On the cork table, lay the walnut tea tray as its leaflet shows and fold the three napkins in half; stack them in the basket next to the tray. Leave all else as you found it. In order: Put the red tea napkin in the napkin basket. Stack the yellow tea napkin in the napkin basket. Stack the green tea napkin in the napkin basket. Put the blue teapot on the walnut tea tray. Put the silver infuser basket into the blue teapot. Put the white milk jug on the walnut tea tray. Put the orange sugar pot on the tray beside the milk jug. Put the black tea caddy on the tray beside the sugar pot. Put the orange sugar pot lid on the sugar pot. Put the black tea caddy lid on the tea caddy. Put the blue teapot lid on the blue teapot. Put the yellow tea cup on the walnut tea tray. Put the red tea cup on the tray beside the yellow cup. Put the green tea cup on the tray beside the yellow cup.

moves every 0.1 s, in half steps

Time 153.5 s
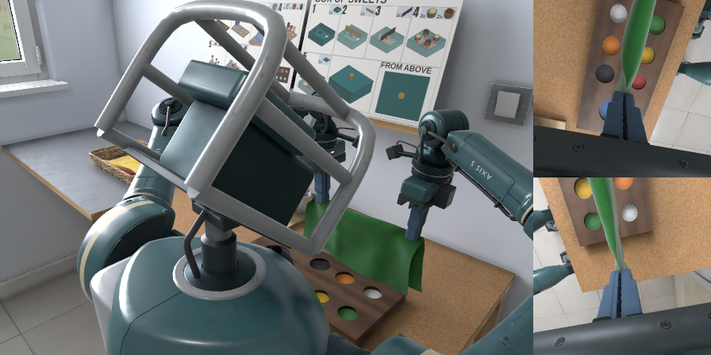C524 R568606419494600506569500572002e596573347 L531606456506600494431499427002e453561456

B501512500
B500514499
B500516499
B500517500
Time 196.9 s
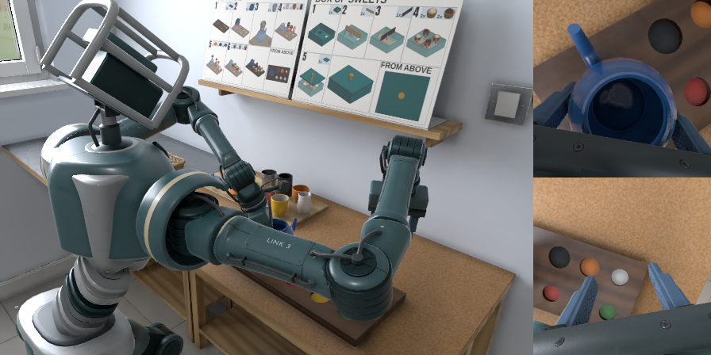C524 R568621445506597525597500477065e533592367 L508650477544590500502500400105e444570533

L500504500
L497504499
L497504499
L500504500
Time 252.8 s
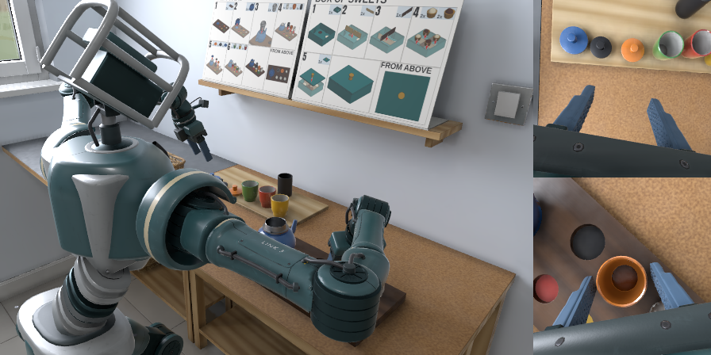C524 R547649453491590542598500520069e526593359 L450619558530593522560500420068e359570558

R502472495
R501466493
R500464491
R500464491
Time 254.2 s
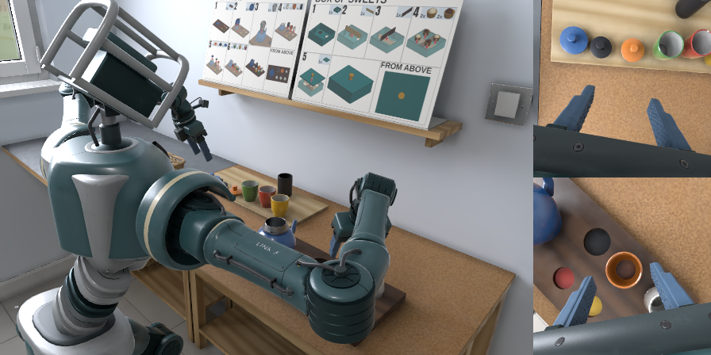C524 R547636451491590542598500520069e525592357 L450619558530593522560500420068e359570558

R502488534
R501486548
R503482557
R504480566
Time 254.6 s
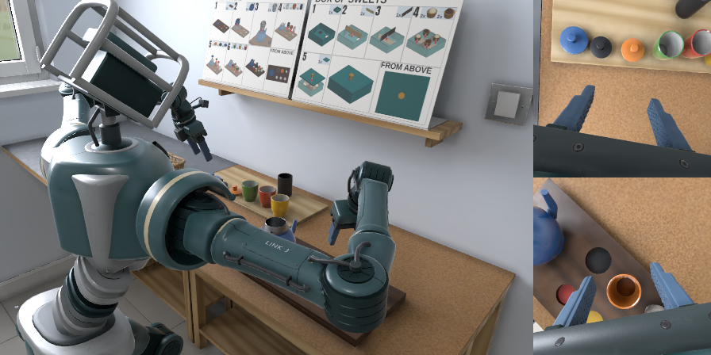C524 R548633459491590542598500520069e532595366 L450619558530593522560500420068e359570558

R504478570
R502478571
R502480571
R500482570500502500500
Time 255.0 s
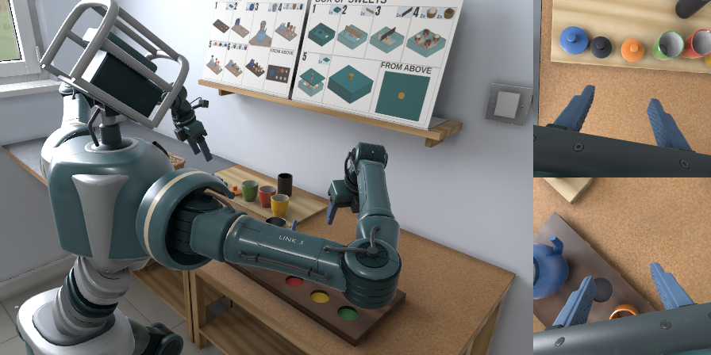C524 R548628474491591542598500520069e540598382 L450619558530593522560500420068e359570558

R488488568502508499500e522498560
R479496568504512498500e516498552
R475502568504514498500e514502557
R472506567502516499500e512504558
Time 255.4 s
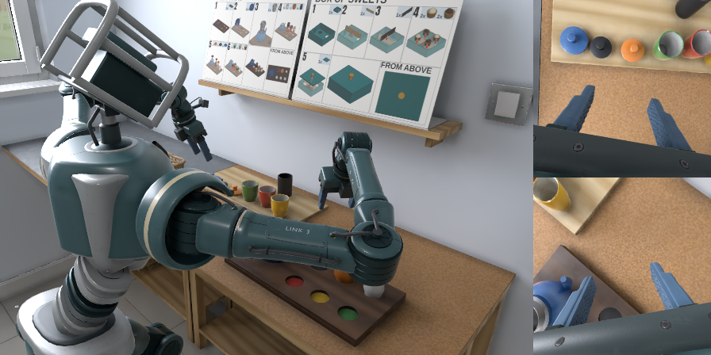C524 R544627492495590543599500512069e544598395 L450619558530593522560500420068e359570558

R470504567504516500500e509504557
R470502567504516500500e507500562
R470502567504516498500
R470504567504516498500
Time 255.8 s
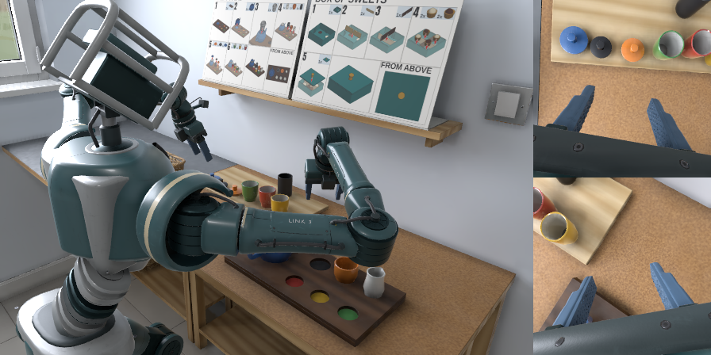C524 R537628506501589545600499499069e546598409 L450619558530593522560500420068e359570558

R472504567503516501500
R472506567503516501500
R470504567504514498500
R470504567504514498500
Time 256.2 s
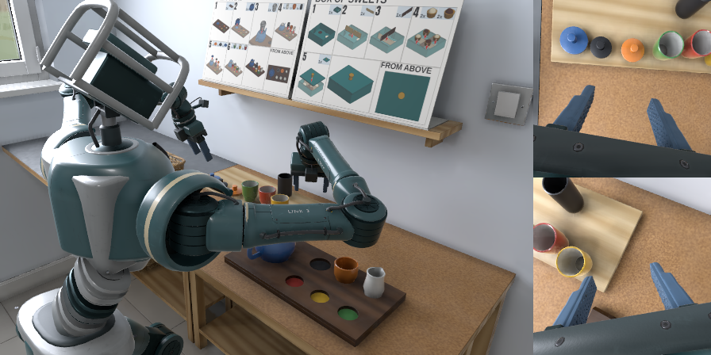C524 R532629520506588546599500489069e545598424 L450619559530593522560500420068e360570558

R470504567504516500500
R472504567504516500500
R472504567502514499500
R472508567502512499500
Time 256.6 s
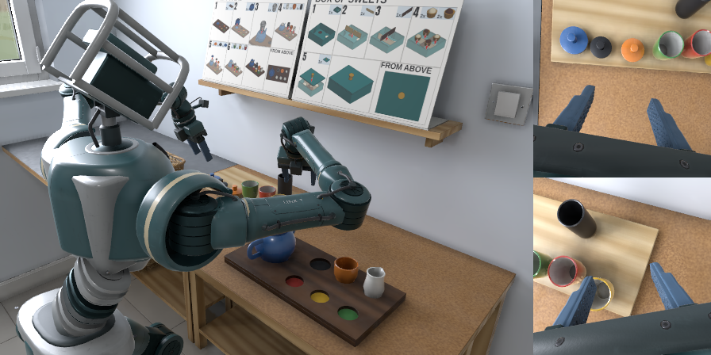C524 R524630536512587547597499476069e540598440 L450619558530593522560500420068e360570558

R477512567
R479518568
R479520568
R481520567
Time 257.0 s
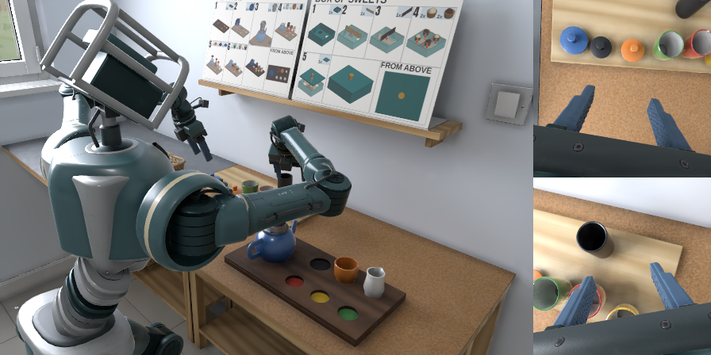C524 R519633551514587547596499473069e533598454 L450619558530593522560500420068e360570558

R483518562
R484516555
R490514542
R493510529
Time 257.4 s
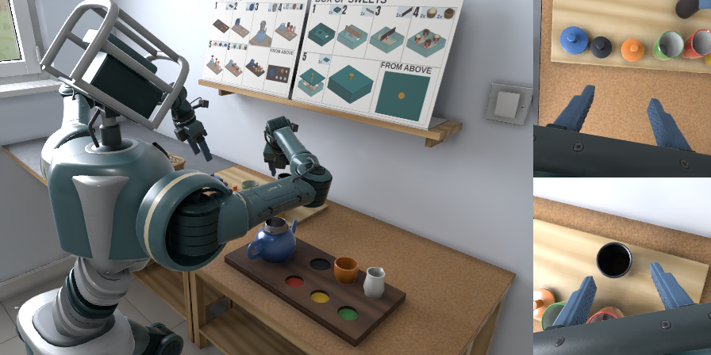C524 R515637563514587547596499473069e524599464 L450619559530593522560500420068e360570558

R496504517
hold
hold
R500500500
R501502502
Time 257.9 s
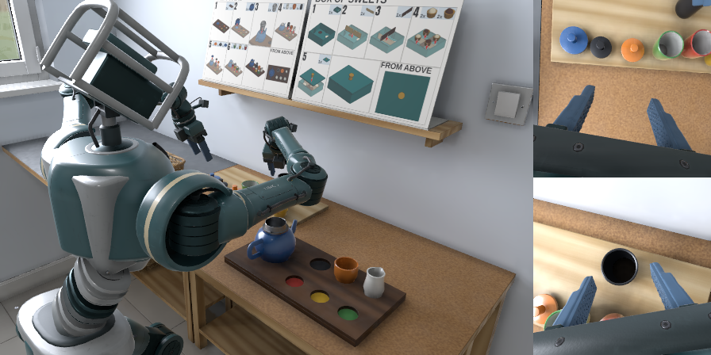C524 R515637565514587548596499473069e523599466 L450619558530593522560500420068e359570558

R499504503
R500508504
R502510506501502502500
R502510506
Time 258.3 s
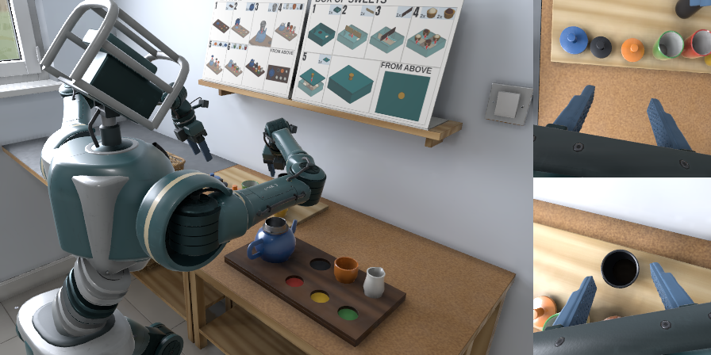C524 R515639566514587548596500473069e522600466 L450619559530593522560500420068e359570558

R500508504
R500510504
R502510506500500500497
R501510506
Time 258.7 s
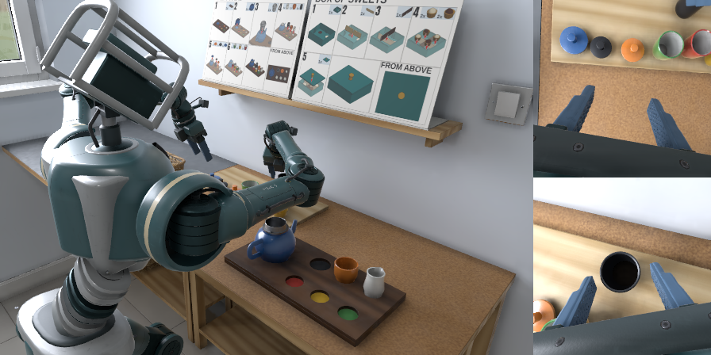C524 R515641567514587548596500473066e521601467 L450619558530593522560500420068e359570558

R500510504
R501510506
R501510506
R500510504
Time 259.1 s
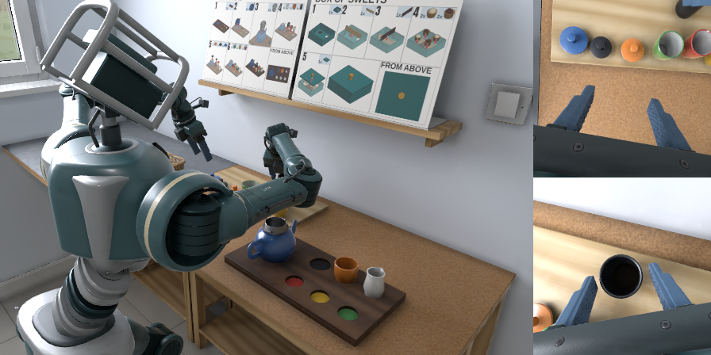C524 R515643569513587548596500473066e520602468 L450619559530593522560500420068e359570558

R502508506
R502508506
R501510506
R501510506
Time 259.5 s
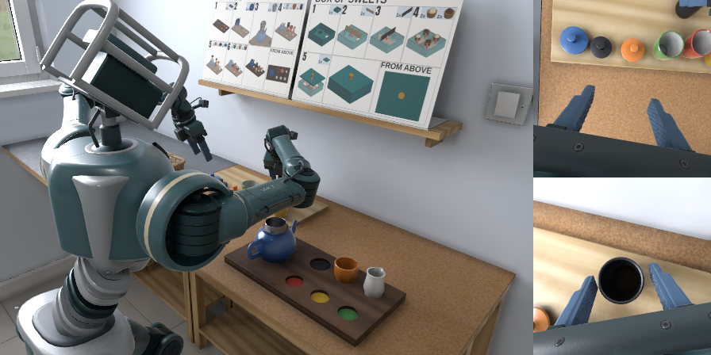C524 R516645570514587548596500473066e519602469 L450619558530593522560500420068e359570558

R500508504
R502508504
hold
R500502500
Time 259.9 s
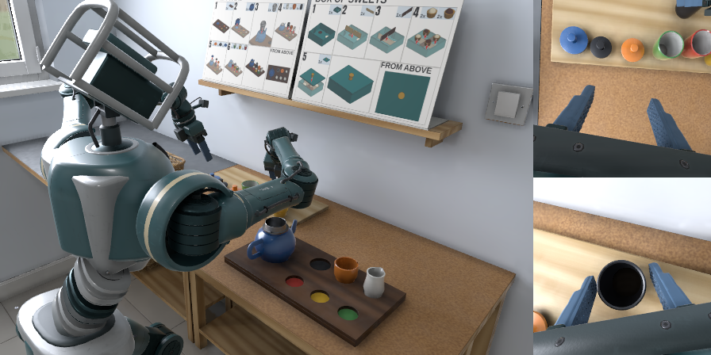C524 R516647571514587548596500473066e518603470 L450619559530593522560500420068e359570558

hold
hold
R500500500500500500490
hold
hold
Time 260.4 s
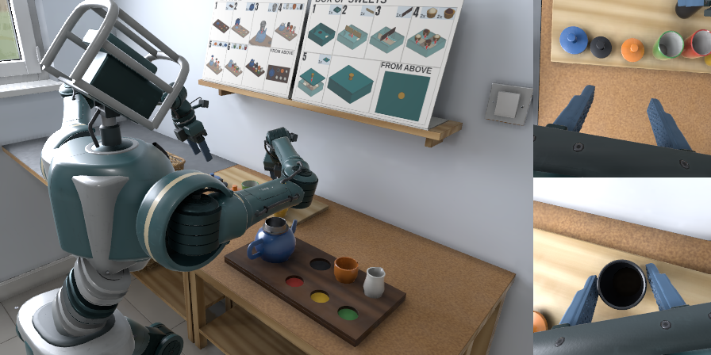C524 R516647571514587548596500473056e518603470 L450619558530593522560500420068e359570558

hold
R500500500500500500491
hold
R500500500500500500487
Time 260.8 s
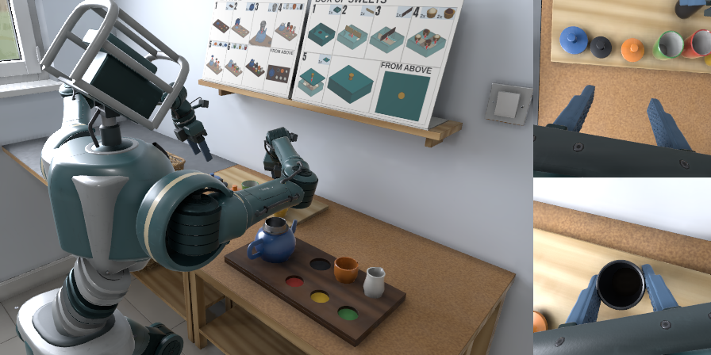C524 R516647571514587548596500473050e518603470 L450619558530593522560500420068e359570558

hold
hold
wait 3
R501492497
R502484495
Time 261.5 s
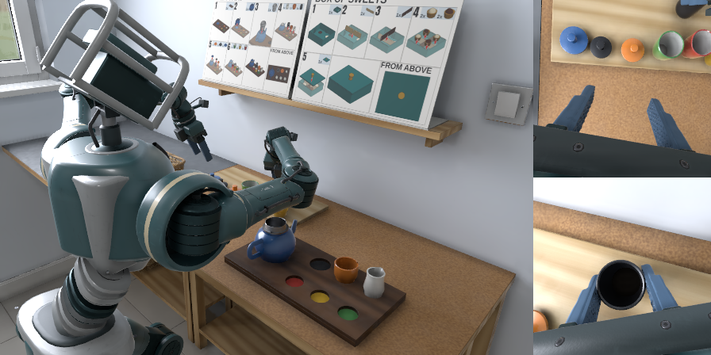C524 R516646570514587548596500473049e518603469 L450619559530593522560500420068e359570558

R506474489
R510470483
R518474471501498502500
R526484460500496500500
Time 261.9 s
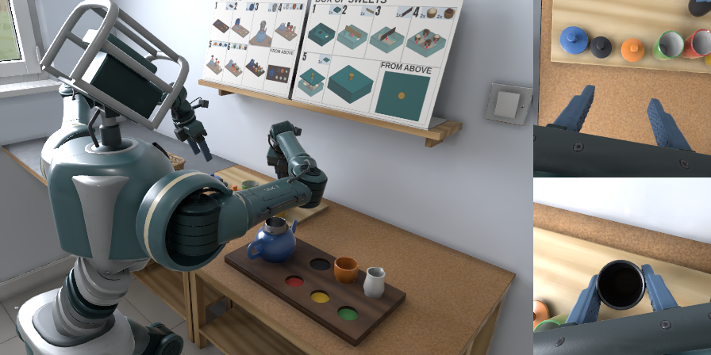C524 R519640565513587548596500474049e523601466 L450619559530593522560500420068e359570558

R533490455500494500500
R532492453500494500500
R532492453500496500500
R533492455500496500500
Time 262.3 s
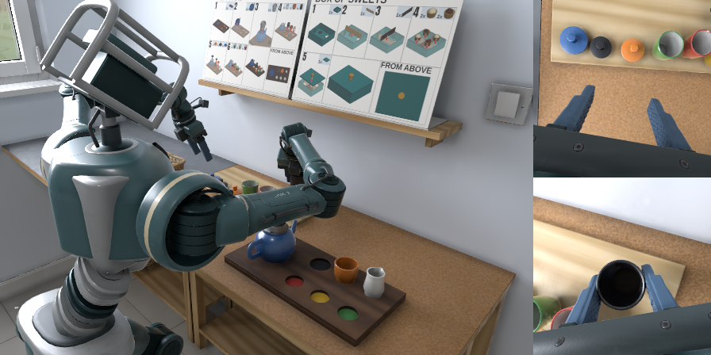C524 R526638555511586549597500477049e531601455 L450619558530593522560500420068e359570558

R534492453500496500500
R534492453500494500500
R529492452498494501500
R527494451498494501500
